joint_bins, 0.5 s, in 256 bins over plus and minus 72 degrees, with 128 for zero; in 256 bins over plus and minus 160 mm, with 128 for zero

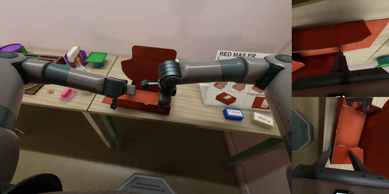R joints 86 22 -93 122 -112 91 12, 526 -33 848, 29 1 -96, 96 -4 29, 75. L joints 85 41 -107 129 -150 77 -85, 618 158 829, 68 -6 -73, 9 100 0, 2. Torso joints 626. Base. Camera 127 8 1348, 65 7 -76, 11 -99 0

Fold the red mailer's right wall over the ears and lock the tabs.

129 129 126 128 132 127 114 198 128 128 128 128 128 128 128 0 128 128 128 128
